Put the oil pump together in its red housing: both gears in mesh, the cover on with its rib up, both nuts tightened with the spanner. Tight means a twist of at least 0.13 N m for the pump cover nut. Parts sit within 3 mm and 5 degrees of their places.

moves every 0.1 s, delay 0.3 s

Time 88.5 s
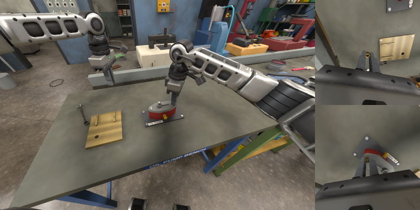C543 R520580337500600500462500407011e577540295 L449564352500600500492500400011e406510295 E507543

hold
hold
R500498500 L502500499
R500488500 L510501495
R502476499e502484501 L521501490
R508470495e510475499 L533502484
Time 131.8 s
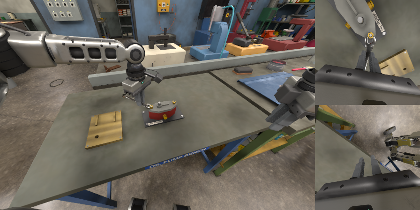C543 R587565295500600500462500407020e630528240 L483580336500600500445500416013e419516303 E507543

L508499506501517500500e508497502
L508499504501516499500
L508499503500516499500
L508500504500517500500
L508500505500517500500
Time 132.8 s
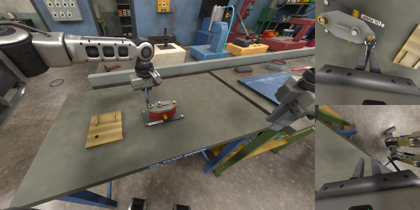C543 R587564295500600500462500407020e630528240 L489580341499600500407499464013e427517306 E507543

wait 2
L501500498500496500500
L500500496500493500500
L501500496500496499500
L503499497500502499500
L504500499500507500500
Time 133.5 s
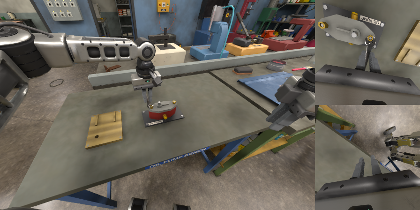C543 R587564295500600500462500407020e630528240 L490580340499600500406499467013e427518306 E507543

L505500501500511500500
L506500501500514500500
L506500501500517500500e506498501
L507500501500518500500
L507500501500518500500
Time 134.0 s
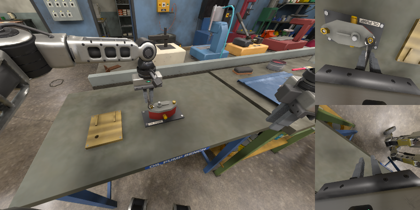C543 R587564295500600500462500407020e630528240 L492580340500600500403500477013e428518307 E507543

L507500500500519500500
L507500500500519500500
L506500499500517500500
L505500499500514500500
L504500499501509500500
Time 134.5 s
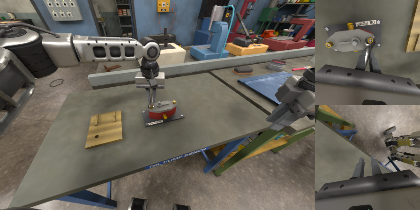C543 R587564295500600500462500407020e630528240 L495580340500600500400500509013e431518307 E507543

hold
hold
L499500500500497500500
L498500501500493500500
L497498506
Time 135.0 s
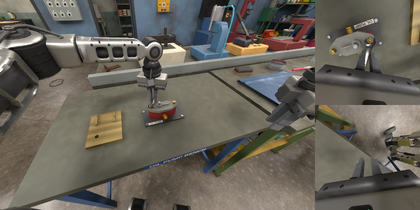C543 R587564295500600500462500407020e630528240 L497580340500600500403500523013e432519308 E507543

L498493510500497500500
L500483508
L503474505500497500500e507485499
L512476506501493500500
L520485509500488501500
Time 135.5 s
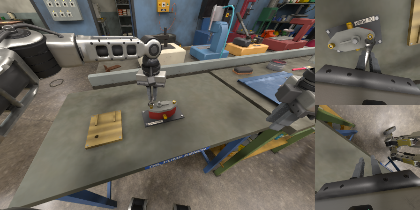C543 R587564295500600500462500407020e630528240 L496578343500600500401500517013e432519308 E507543

L528495511500484500500
L531501514500482500500
L531505513501482500500
L528508512501484500500
L519512508501489500500
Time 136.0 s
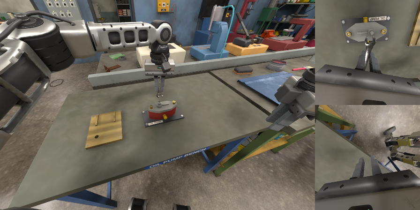C543 R587564295500600500462500407020e630528240 L507570348500600500400500494013e447515309 E507543

L509516504500495500500
L502512502
L500507500
hold
L500501500
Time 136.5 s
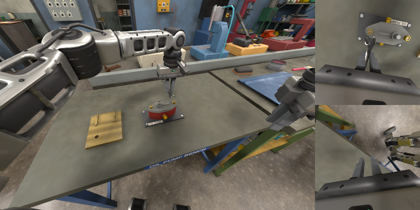C543 R587564295500600500462500407020e630528240 L515576351499600500403499477013e457519309 E507543

hold
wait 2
L500506499
L501511498
L501509497
L501503497500501500500
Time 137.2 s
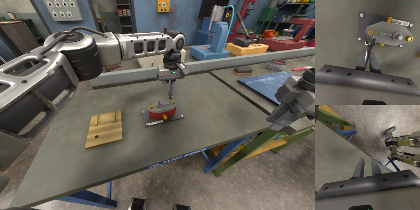C543 R587564295500600500462500407020e630528240 L515577352500600500403500477013e457520309 E507543

L503500498500504499500e502496500
L507500500500508499500
L509500501500513500500
L510500501500517500500
L510500500501517500500
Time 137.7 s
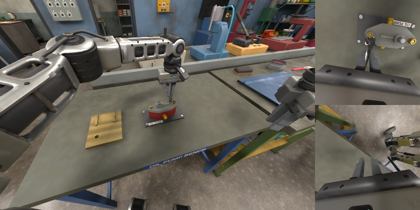C543 R587564295500600500462500407020e630528240 L516580350500600500402500480013e457521309 E507543

L509500499501516499500
L509500497500515499500
L508500496500515499500
L508500496500515500500
L509500497500515500500
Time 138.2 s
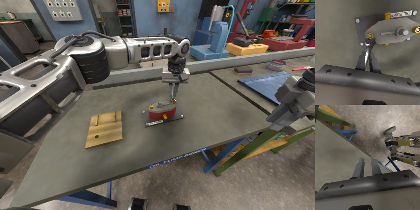C543 R587564295500600500462500407020e630528240 L521580350500600500401500511013e462522308 E507543

L509500498500515500500
L509499497500515499500
L508499497500514499500
L507499497499513499500
L505500497499508499500
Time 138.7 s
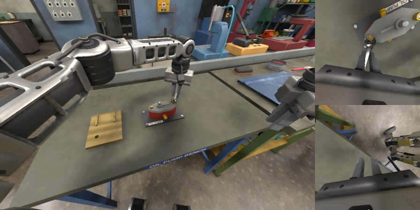C543 R587564295500600500462500407020e630528240 L524580349499600500407499536013e465523307 E507543

hold
L502499499500500500500
L502499499500500500500
hold
L502499499500499500500
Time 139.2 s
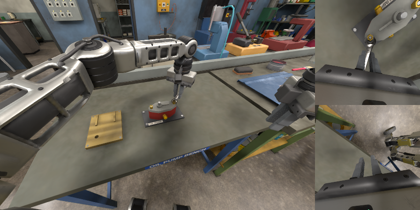C543 R587564295500600500462500407020e630528240 L526580348500600500415500553013e466523307 E507543

L499499498500495500500
L497500497500492500500e494495501
L497500497500495499500
L500499496500501499500
L502499497500507500500
L504500497500511500500
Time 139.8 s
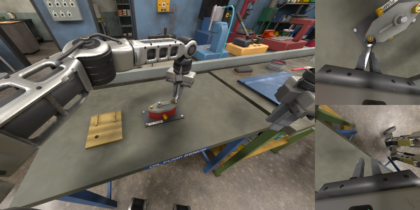C543 R587565295500600500462500407020e630528240 L525580348500600500412500548013e465523307 E507543

L505500497500515500500
L506500496500518500500
L505500495500519500500
L505500495500519500500
L505500495500519500500
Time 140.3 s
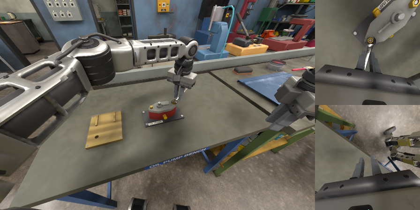C543 R587565295500600500462500407020e630528240 L527580346500600500422500563013e465522308 E507543

L504500494500519500500
L504500494500517500500
L503500495500515500500
Le502498500
L500500498500504500500
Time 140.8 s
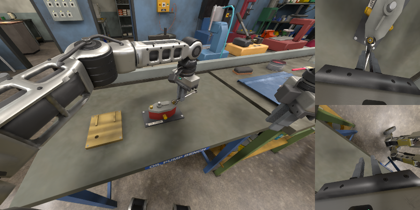C543 R587565295500600500462500407020e630528240 L529580343501600500447500585013e466523307 E507543

L500500499
hold
hold
L499500501500497501500
L499500502500494501500
L503497505500494500500
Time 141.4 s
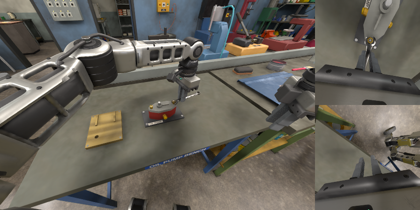C543 R587564295500600500462500407020e630528240 L530580343501600500455500590013e466523307 E507543

L506493508
L504481506500500500500
L498472503500502500500
L483471500500505500500
L468478499500509500500e464484507
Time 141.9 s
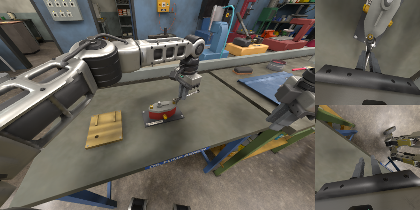C543 R587564295500600500462500407020e630528240 L531578345500600500450500587013e469523306 E507543

L456488499500514499500e449488508
L448497498500517500500e444494506
L444501498500518500500e442498502
L443501498499518500500
L443501498499518501500
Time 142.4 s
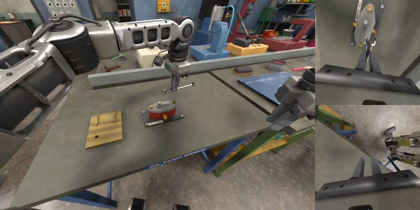C543 R587564295500600500462500407020e630528240 L516567345501600500465500594013e457516308 E507543

L443501498500518501500
L444500498500518500500
L444501498500517500500e455501484
L444501498500517501500
L444500498500518501500
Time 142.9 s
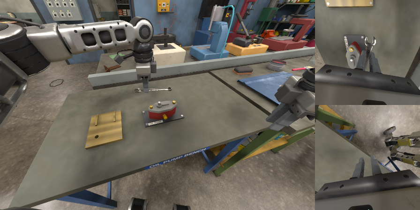C543 R587564295499600500462500407020e630528240 L486567343500600500498500600013e427516306 E507543

L444501498499518500500
L444501498499518500500
L444501499500518500500
L444501498500518501500e471503474
L444501498500518501500e475502475
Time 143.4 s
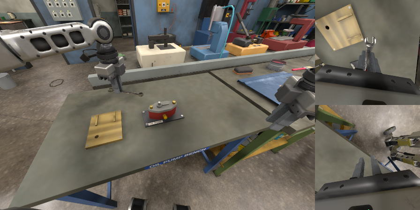C543 R587564295500600500462500407020e630528240 L456568342501600500530500595013e404519296 E507543

L444500498500518500500e477505475
L444501498500518500500e479507475
L445502498500518500500e483506478
L452507499500516500500e487504481
L461515499500513500500
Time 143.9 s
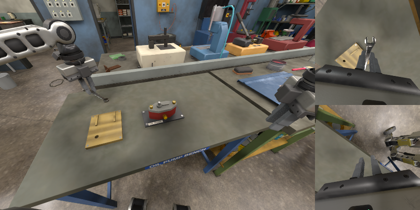C543 R587564295500600500462500407020e630528240 L426568341501600500559500580013e389522282 E507543

L474525499500509501500
L485533499500505501500
L494540500
L498543500
L500538500
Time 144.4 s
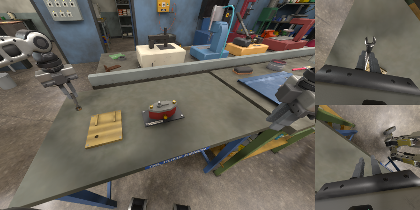C543 R587564295500600500462500407020e630528240 L406576340500600499576500564013e382525273 E507543

L500528500
L501517500
L500509500
L500504500
L500502500
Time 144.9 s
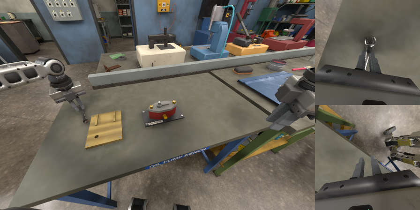C543 R587564295500600500462500407020e630528240 L404595340500600499577500564013e382530273 E507543

hold
hold
L500500500500501500519
hold
hold
hold
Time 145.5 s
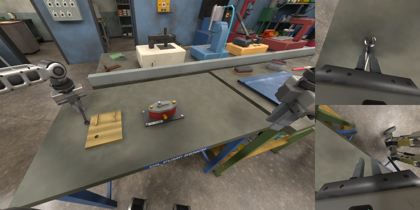C543 R587564295500600500462500407020e630528240 L404597340500600500577500564013e382531273 E507543

L500498500
L500489500
L500477500
L500465500
L500456500e500487499
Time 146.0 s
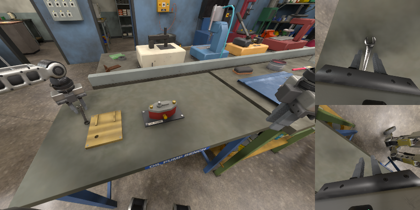C543 R587564295500600500462500407020e630528240 L404595340500600500578500563032e382531273 E507543

L500453500e501485501
L500456500
L500470500
L500485500
L500495500
